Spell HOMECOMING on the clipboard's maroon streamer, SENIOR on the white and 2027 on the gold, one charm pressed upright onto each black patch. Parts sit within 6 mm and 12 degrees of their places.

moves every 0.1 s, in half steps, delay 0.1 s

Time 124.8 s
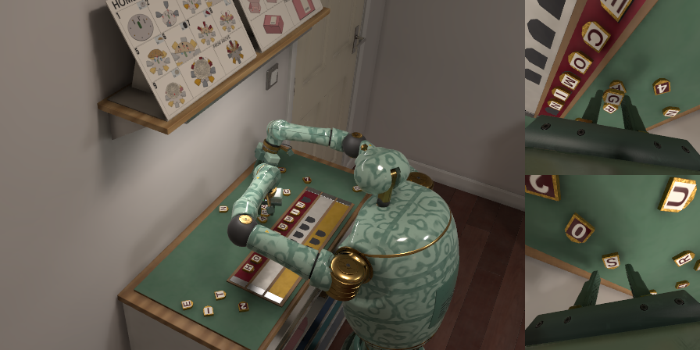C537 R502843694465592483542500409046e592795685 L516840643503596527401500513034e497784561

L606498580500534500500
L606500580502534501500
L600500577503532499500
L590502568503528499500
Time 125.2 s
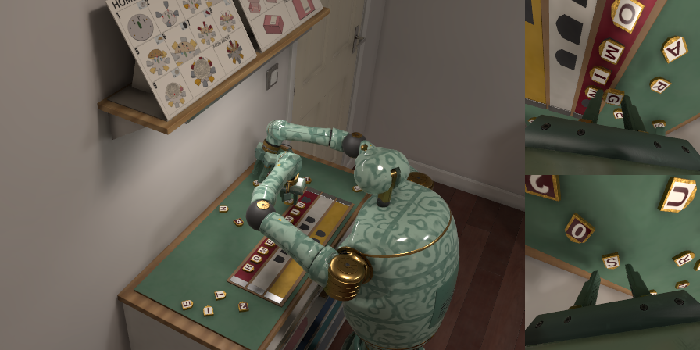C537 R503843694465592483542500409046e592795685 L538840660510596525407500537034e512788580

L571504554502524501500
L541508531502514501500
L513508511
L497504501
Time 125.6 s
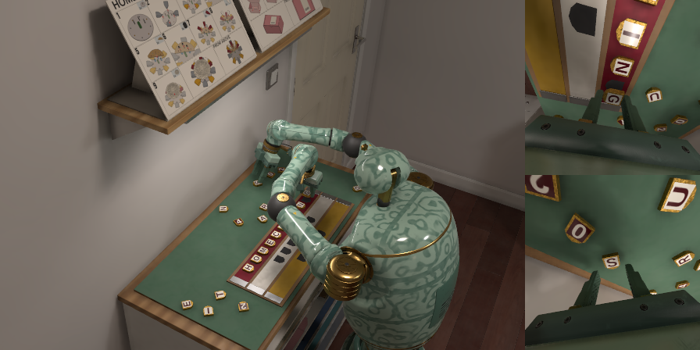C537 R503843694464592483542500409046e592795685 L551842670513596524413500550034e522791587

hold
hold
L501500498
L499502497
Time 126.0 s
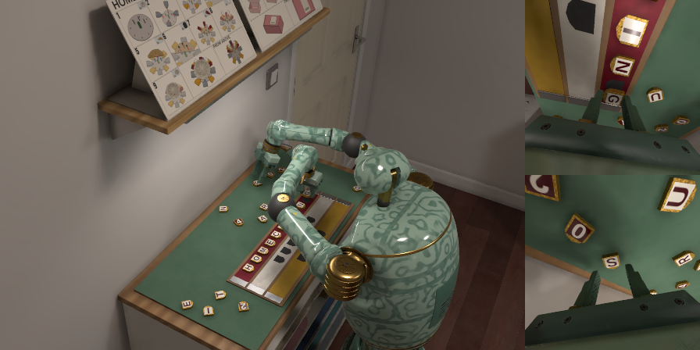C537 R503843694465592483542500409046e592795685 L551842670514596524413500550034e522791587

L498516499
L496528500
L498528499
L498516499500500500510
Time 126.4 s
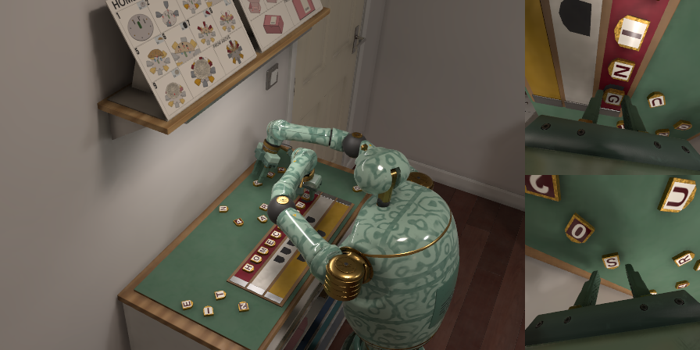C537 R502843694465592483542500409046e592795685 L550847670514596524413500550034e522794587

L501506498
L501502498
hold
hold
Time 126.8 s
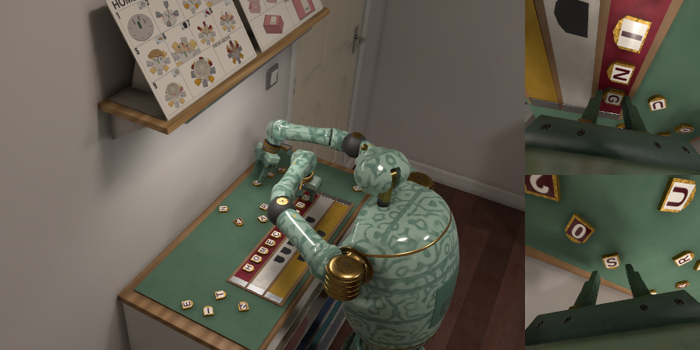C537 R503843694465592483542500409046e592795685 L550848670514596524413500550044e522794587

hold
L500496500
L500486500
L501476498
L501480498e500482500
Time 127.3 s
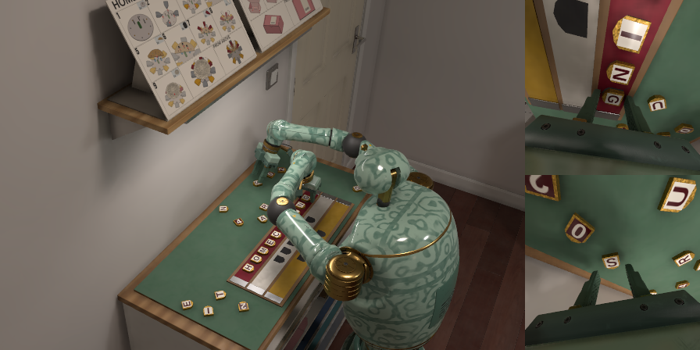C537 R502843694465592483542500409046e592795685 L550846670514596524413500550044e522793587

hold
hold
hold
hold
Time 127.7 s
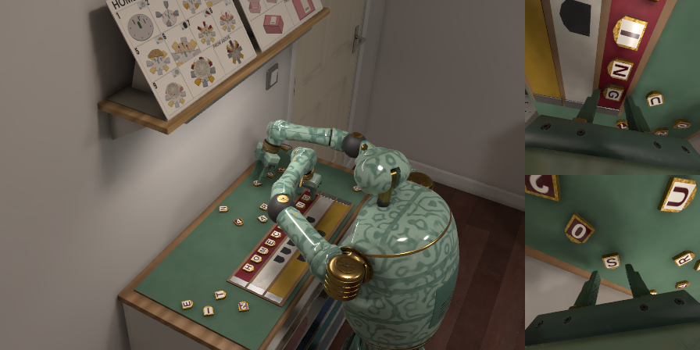C537 R503843694465592483542500409046e592795685 L550845670514596524413500550044e522791587

hold
L504498497
hold
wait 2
L500500500500500500465
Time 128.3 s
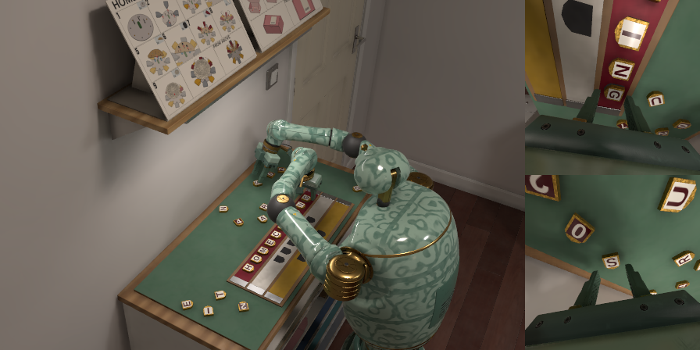C537 R503843694465592483542500409046e592795685 L550845670514596524413500550044e522791587

hold
hold
hold
L501502498
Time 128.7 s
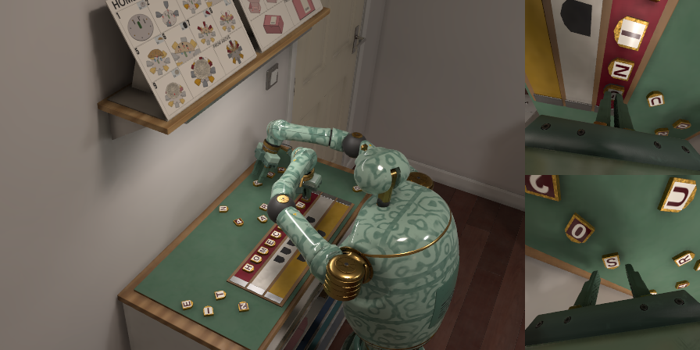C537 R503843694465592483542500409046e592795685 L550845670514596524413500550007e522792587

L501506498
L501510498
L501512498
L501508498
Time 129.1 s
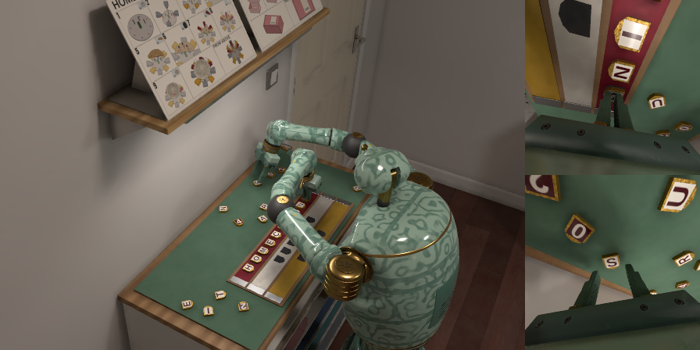C537 R503843694464592483542500409046e592795685 L550846670514596524413500550007e522792587

hold
hold
R495506496500496500500
R491512491500494500500
R490516493
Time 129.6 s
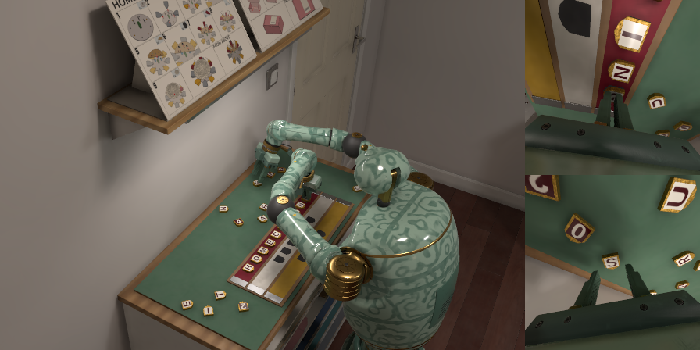C537 R502844693465592483544500410046e591796684 L550846670514596524413500550007e522792587

R496516498
R500518500
R502518501
R500512500
